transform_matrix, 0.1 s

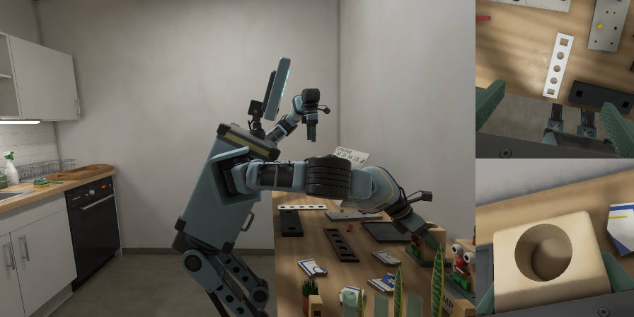R 642 -290 56, 65 0 -76, 0 -100 0, 74. L 377 210 355, 0 0 -100, 0 -100 0, 110. Base. Camera 160 -1088 451, -12 98 -14, 99 11 -5
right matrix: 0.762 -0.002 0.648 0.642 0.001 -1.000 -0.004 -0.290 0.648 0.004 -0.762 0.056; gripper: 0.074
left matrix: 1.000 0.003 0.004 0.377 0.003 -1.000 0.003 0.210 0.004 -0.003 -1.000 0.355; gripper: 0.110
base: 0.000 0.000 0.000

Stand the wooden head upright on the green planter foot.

right matrix: 0.765 -0.002 0.644 0.641 0.006 -1.000 -0.010 -0.289 0.644 0.012 -0.765 0.051; gripper: 0.064
left matrix: 1.000 0.003 0.002 0.378 0.003 -1.000 0.003 0.210 0.002 -0.003 -1.000 0.354
